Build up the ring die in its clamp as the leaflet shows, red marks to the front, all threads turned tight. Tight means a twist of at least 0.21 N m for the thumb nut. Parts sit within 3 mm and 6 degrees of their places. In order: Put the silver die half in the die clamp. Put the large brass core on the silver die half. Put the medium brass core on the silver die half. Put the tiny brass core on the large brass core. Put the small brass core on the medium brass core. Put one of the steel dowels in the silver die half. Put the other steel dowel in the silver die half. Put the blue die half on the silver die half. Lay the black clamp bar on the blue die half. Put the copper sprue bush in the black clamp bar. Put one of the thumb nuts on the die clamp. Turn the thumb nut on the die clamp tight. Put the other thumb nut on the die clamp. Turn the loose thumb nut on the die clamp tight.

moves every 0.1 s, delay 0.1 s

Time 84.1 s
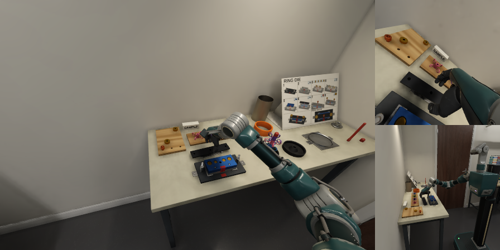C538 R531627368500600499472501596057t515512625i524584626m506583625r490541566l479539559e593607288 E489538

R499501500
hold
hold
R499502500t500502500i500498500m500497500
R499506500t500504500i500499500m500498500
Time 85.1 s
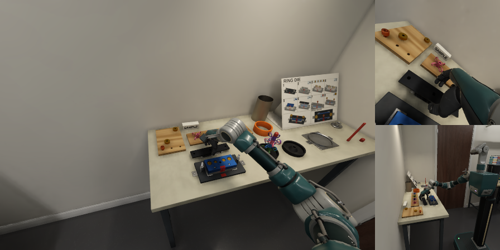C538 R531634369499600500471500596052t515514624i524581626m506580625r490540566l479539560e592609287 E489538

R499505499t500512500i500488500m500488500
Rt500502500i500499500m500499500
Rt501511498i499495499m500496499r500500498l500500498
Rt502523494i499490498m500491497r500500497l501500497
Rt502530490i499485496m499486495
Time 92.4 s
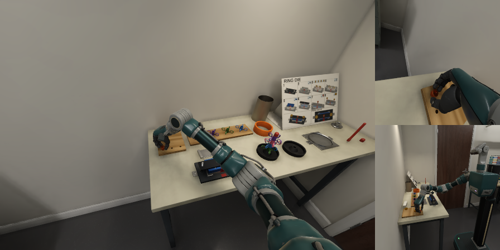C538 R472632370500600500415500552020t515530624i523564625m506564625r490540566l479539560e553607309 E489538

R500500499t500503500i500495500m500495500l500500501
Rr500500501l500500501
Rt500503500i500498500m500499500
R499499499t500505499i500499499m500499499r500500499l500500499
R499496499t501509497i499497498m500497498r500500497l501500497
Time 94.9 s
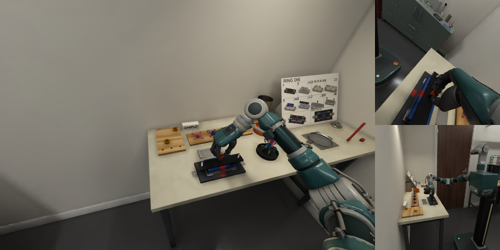C538 R538618344499600500403499476012t515533624i524560625m506560625r490543556l478542551e599598288 E489538

R499500499500500499500
Ri499495499
hold
hold
hold
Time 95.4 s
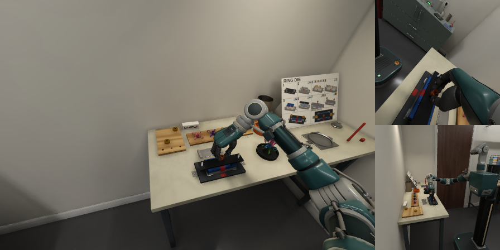C538 R538618344500600500403500476013t515532624i524561626m507560625r490543556l478542551e599597288 E489538

R499500500
R499502501500500501500
R500503501
R500504500
R499505499
R499506499
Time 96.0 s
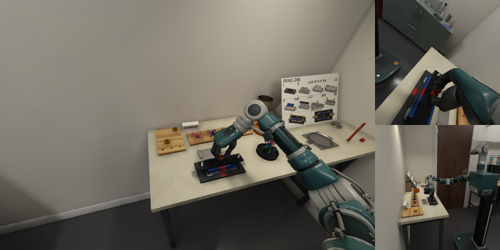C538 R538620345499600500403499476013t515532624i524561626m507560625r490543556l478542551e599598288 E489538

R499507499
R499507499
R500507499
R500505499
R499503499
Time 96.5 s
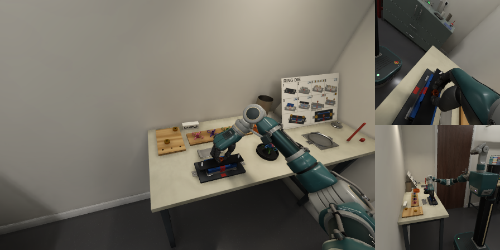C538 R538624345499600500403499476013t515532624i524561626m507560625r490543556l478542551e599600287 E489538

R499501499
hold
Rt501510497i499494498m499496498
Rt501511497m499495498
Rt500509497i499495498m500496498
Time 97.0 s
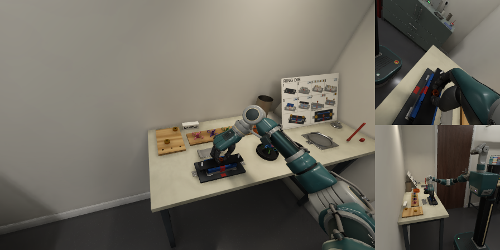C538 R538624346499600500403499476012t516533624i524561626m506560625r490543556l478542551e599600287 E489538

Rt500503500i500498500m501499500
R499500499t500499500i500501500m501501500
Rt500498500i500501500m500502500
R499499499t500497500i500502500m500502500
R500494499t500497500i500502500m500503500
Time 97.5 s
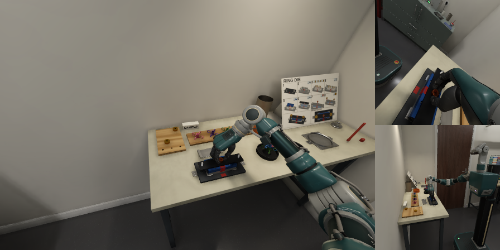C538 R538624345499600500403499476016t516531624i524563626m507562625r490543556l478542551e599600287 E489538

R498489499t500494500i500506500m500506500r500499501l500499501
R492488502t500494500i500506500m500506500r500499502
R484491507500502500500t500499500i500501500m500501500r500498506l501498505
R470493516500504500500t500496500i500504500m500505500r500499504l501499504
R457493524500505500500t500493500i500507500m500507500l501498504
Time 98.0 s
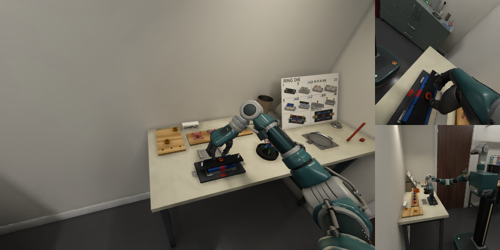C538 R532620349499600500402499479027t515526625i524568626m507567625r490541561l479540555e593599293 E489538

R448496529500506500500r500498503l500500504
R445499530500506500500r500498503l500500504
R445503530501507500500r500499503
R445505530501507500500r500500502
R445507530501507500500
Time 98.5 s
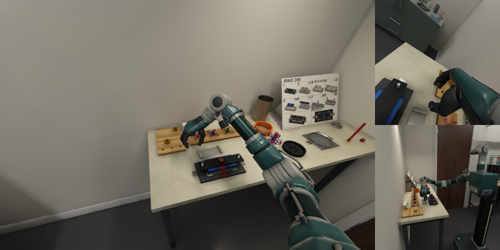C538 R503620366499600499400499490041t515519624i524575626m507574625r490539564l478539559e570599309 E489538

R445509530501507500500r500501501
R448513528501506500500r500501501
R454515525501505500500
R466514518501504500500
R479511511502503500500
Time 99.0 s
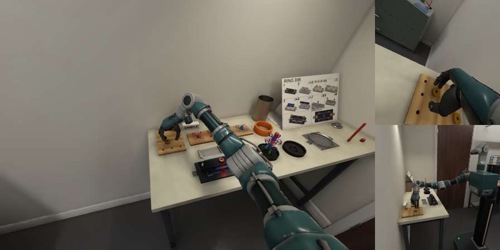C538 R479627380500600498400500500041t515518624i524575626m507575625r490540566l478539560e545593316 E489538

R491507505
hold
hold
hold
R500502499t500501500i500499500m500499500
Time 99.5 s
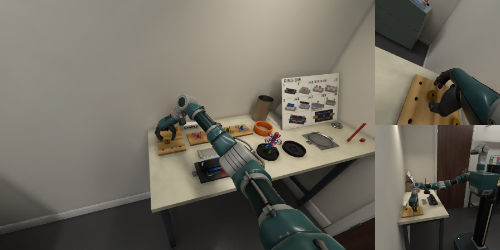C538 R476628382500600500400500502041t515518624i524575626m507575625r490540566l478539560e543593316 E489538

R500506500
R500509500
R499511499t500503500i500495500m500497500
R499509499t500508500i500493500m500492500
R500505499t500511500i500493500m500495500
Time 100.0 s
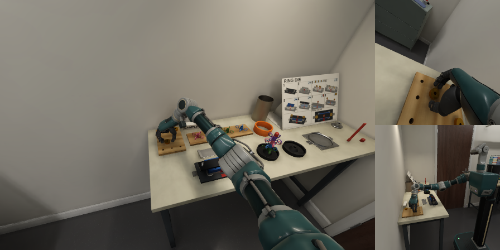C538 R477633382500600500400500502034t515522625i524570626m507571625r490540566l478539560e542595316 E489538

R500501499t500505500i500493500m500495500
Rt500504500
Rt500506498i499495498m499495498
Rt501515495i498493497m499493497r500500497l501500497
Rt502519494i498491497m499491497
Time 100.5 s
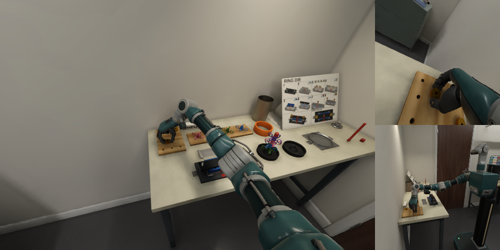C538 R477634383500600500400500502023t515527624i524565625m506566625r490540565l479539559e542595316 E489538

Rt502519494m500492497r500500497
R499496498t502519494i499490497m500491497r500500497l501500498
R500493498l501500498
R507491496500498500500t501519494m500490496r500500497l500500498
R517491492500495500500r500500497l500500498
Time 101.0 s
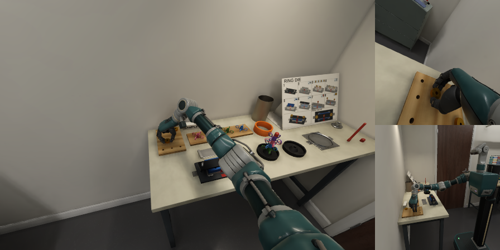C538 R478632382500600500400500501022t515528624i524565625m506566625r490540561l479539555e543595316 E489538

R533489486500490500500e527499500
R546485481500485500500r500501498l500501498
R555484478500482500500
R558486476499481500500
R559487475499481500500t502519494r499501499l500501498
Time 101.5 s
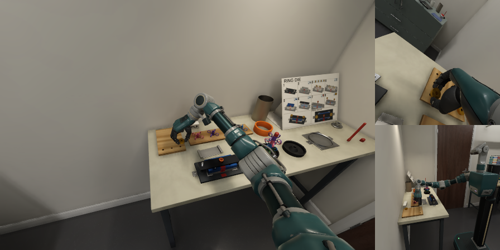C538 R502625372500600501403500474022t515528624i524565625m507566625r490541558l479540553e562595313 E489538

R559487476499481500500
R559488476499480499500e538487490
R559489476500480499500r500501499e545476489
R560489476500481499500e547469486
R560490475499481500500e542470484
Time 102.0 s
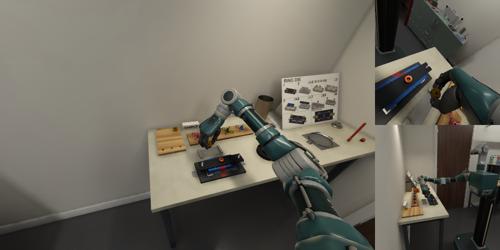C538 R534619360500600501419501442022t515528624i524565625m507566625r490542556l478541551e585587306 E489538

R557492476499481500500e536469484
R552495478499483500500e529474485
R540499483499487500500e520482488
R527503489499491500500e512488492
R513504494
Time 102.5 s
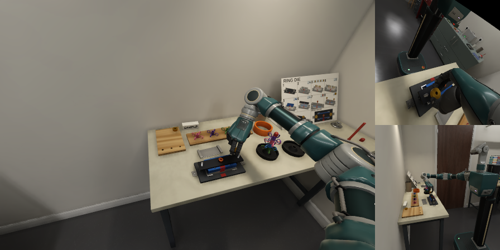C538 R558618350499600500437500422022t515528624i524565625m507566625r490542556l478541551e599575298 E489538

R503503497500499499500
hold
hold
hold
R500500499500500501500
R500500499501500501500
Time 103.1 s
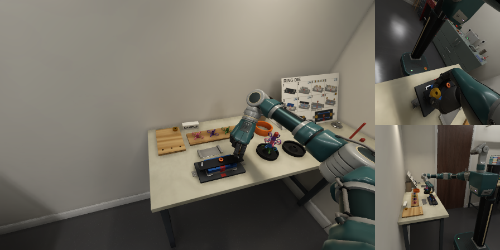C538 R559619350500600500438500422022t515528624i524565625m507566625r490542556l478541551e600575297 E489538

R500501499501500502500
R500502499501500502500
R500504499501500501500
R500505499
R500505499
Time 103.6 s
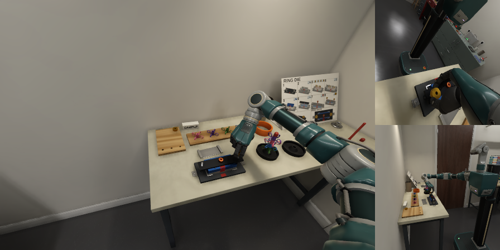C538 R559621350497600501438499421022t515528624i524565625m507566625r490542556l478541551e601576296 E489538

R499505499
R499504499
hold
hold
R499500498500522500500
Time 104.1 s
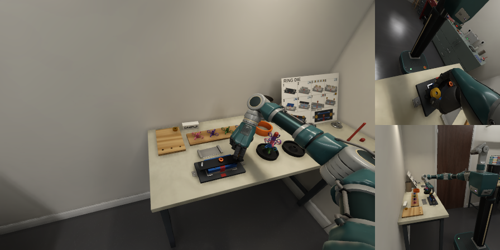C538 R560623350497600502438500421022t515528624i524565625m507566625r490542556l478541551e601577296 E489538

R499500498499543501500
R500499498499551501500
R499499499499553501500e530489461
R499499499499553501500t504519494r500501499l500501500
R499499499499552501500
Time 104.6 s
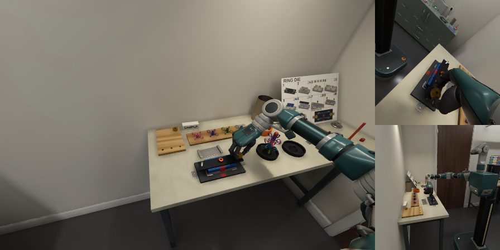C538 R559623350498600502401498489022t514529624i524565625m507566625r490542556l478541551e615573278 E489538

R499499499499550502500
R499499499499548502500
R499499499500544501500
R499499499500540501500
R499499499499538501500
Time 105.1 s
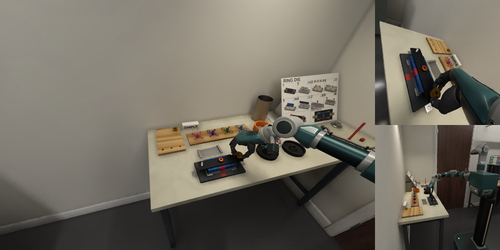C538 R559623350498600502428497569022t516529624i524565625m507566625r490543556l478542551e622566264 E489538

R499499499499537501500
R499499499499537500500
R499499499499539500500
R499499500499544501500
R500499500499548501500e489511526
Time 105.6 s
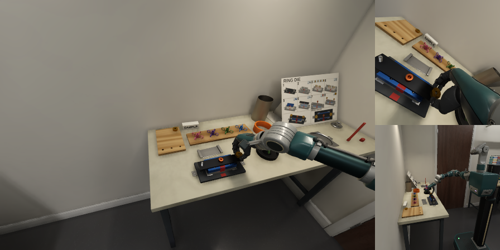C538 R559623350497600501491499600022t516529624i524565625m507566625r490543556l478542551e621568267 E489538

R500499500499551501500
R500499500499552500500t501515496i498492498m499492497
R500499500498553500500t500505499i499497499m500498499
R500499500498549500500t499500500i500501500m500501500
R500499499499531500500t500500499i501502500m500502500
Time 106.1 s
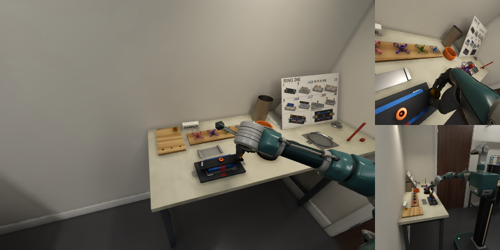C538 R559623350497600502575501566024t516527624i524565625m507566625r490543556l478542551e609578287 E489538

Rt501500499i501503500m500503500
R500500498499502500500t501499499i500503500m500503500
R499500499t500496500i500506500m500505500r500499501l500499501
Rt499495500r500499502l501497503
R499500499500497500500i499504500r500498506l501497506
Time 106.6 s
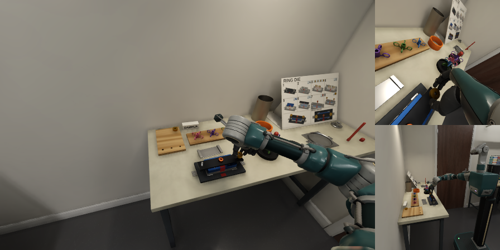C538 R559623350497600502586501551033t516523624i525570625m507571625r490542556l478542551e607579289 E489538

R499499499501479500500t499498500r500499504l501499504
R499499499501458499500l500500502
R499499498502447499500m500501501r500498503l500500502
R499499498502444499500r500498503
R499498498502447499500r500499503
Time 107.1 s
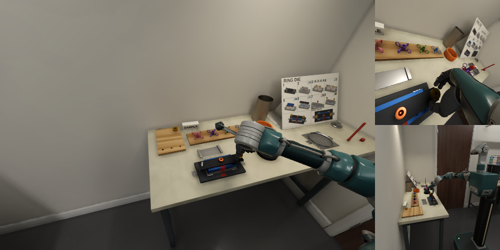C538 R559623351497600501541500591038t515520624i524573625m507573625r490540562l478539556e617572274 E489538

R498498498502450500500r500500502l501500502
R498499499502454501500
R500499500502459501500r500501502
R500498500502462500500l500500501
R500498499502463500500
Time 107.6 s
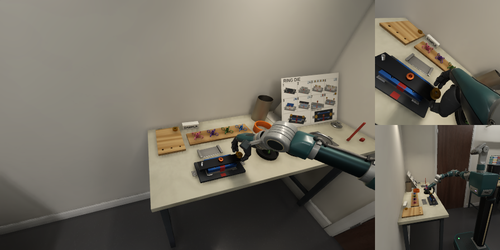C538 R559623350498600501458498591038t515520624i524573625m507574626r490540565l479539559e622566264 E489538

R499499499501463500500
R499499499501463500500
R499498500502460500500e493507518
R499499499502454500500
R499499499502449500500t500504501i500496501m500495500
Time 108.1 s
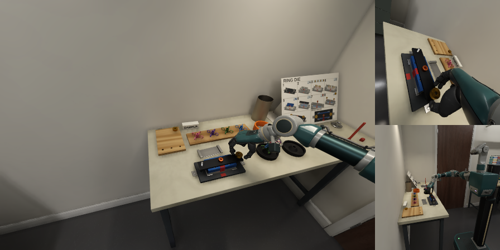C538 R559622351498600502409497541038t515520624i524573625m507574626r490540566l479539559e619570272 E489538

R499500499502446499500t500509501i500491501
R499499499502445499500t500510500i500495500m500494500
R499499499501444498500t500505500i500494500m500494500e468509543
R500499498501461498500t500502499i500496499m500499499
R499499499500504499500t500510497i499491498m500496498r500500498l500500499
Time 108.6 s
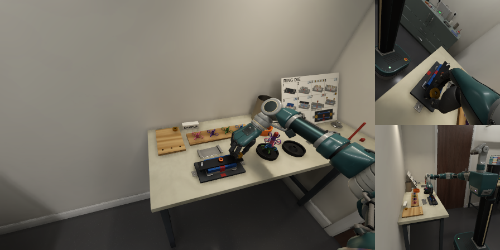C538 R559622350496600502416498446025t516526625i524566626m507566626r490540566l479539559e606576290 E489538

R500500498498540500500t501520494i498488497m499493497r500500497l501500497
R501499498498554500500t501520494i498489497m499493497
R499499499498555500500t504519494m500493497r500500497l501501497
R498499499499553501500i498488496m500492497r500500497l501500497
R498499499499550501500t505517495i498489496m500493497
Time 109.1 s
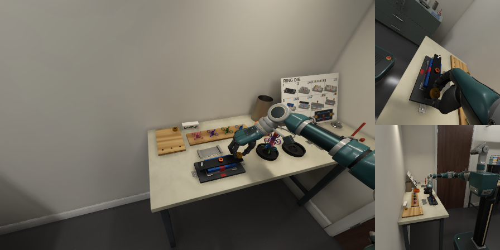C538 R559623350498600501402498518022t513529624i524565626m506565624r490540562l479540556e618571272 E489538

R498499499500545501500m500494498r500500497l500500498
R499499499500540501500t504516495l500500498
R498499498499538501500r500501497l500500498
R498499499499537500500t503517495l500501498
R498499499499537500500
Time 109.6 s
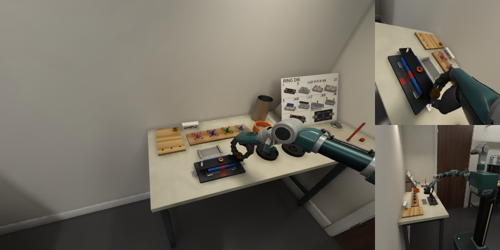C538 R559623350497600501444498582022t514528624i524565625m506565624r491540558l479539553e622566264 E489538

R498499499499538500500t504518495r499501499
R498499499499542501500
R498499499500545501500m500493498r499501499l500501499e492508520
R498499500499549500500
R498499500498553500500t504516496i499490498m500494498r500501499
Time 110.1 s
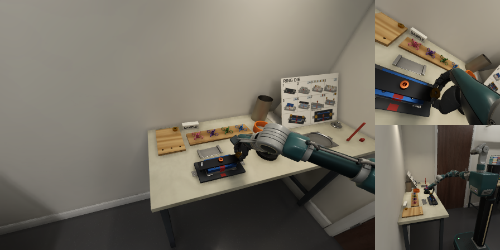C538 R559623350496600502517499599022t514528624i524565625m506565624r490542557l478541551e618570272 E489538

R498499500498556500500t502508498i499496499m500497499
R498499500498555500500t500501500i500501500m500501500r500500501l500499501
R498499499499523499500t500499500i500502500r500499501
R498499499500479498500t501499500i500502500m500502500
R500499497501452498500t501498500i500503500m500501500
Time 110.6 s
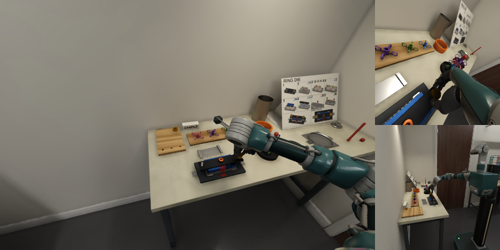C538 R559623350497600502575501566025t513526624i524566626m506568625r490541557l478541552e612577283 E489538

R500499497502445499500t500497500i500504500m500503500
R500499498502446499500t501494500i500506500m500506500r500500502l501499503
R499499499501450499500t501495500r500499506
R499499500501454499500t501497500m500502500
R500499500502458500500l500500502
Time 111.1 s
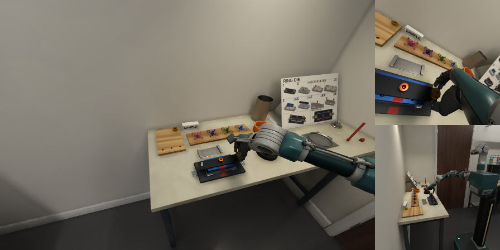C538 R559623350498600501490499599037t514520624i524572626m506573625r490540561l479540555e621567266 E489538

R501499499502461500500m500500501r500500502
R501499499501462500500r500500502l500500502
R500499500501463500500r500500502
R499499500501463501500r500500502l500500502
R499499499502461500500
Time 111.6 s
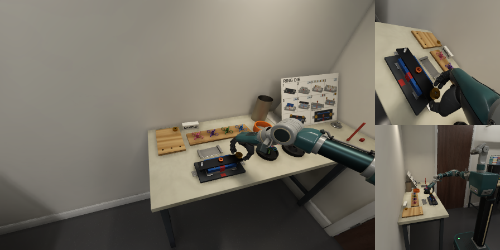C538 R559623351498600501427497568038t514520624i524573626m506573626r490540565l478539557e621568266 E489538

R499499499502455500500l500500502e489511525
R499499499502450499500t501503500i500496500m500496500l501500502
R499499500502447499500t501509500i500494500m500494500
R499500499501445499500t500507500i500494500m500494500e473514542
R499499499501444499500t500504500i500494500m500494500
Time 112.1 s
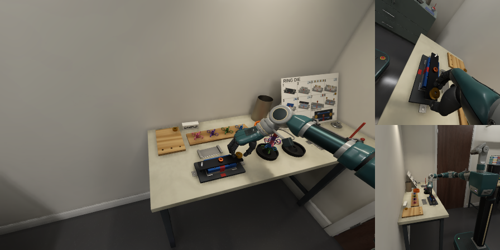C538 R559623351497600502401497487029t515525624i524569626m506569626r490540566l479539560e612575283 E489538

R500498499501454498500t500499500i500498500m500498500
R500499498500494499500t501511497i499494498m500495498r500500499l500500499
R500500498499535499500t502523493i498489496m500491496r500500497l500500497
R501500497498553500500t503527491i498487496m499489495
R500499497498556501500t505524492r500500497l501500497e528484458
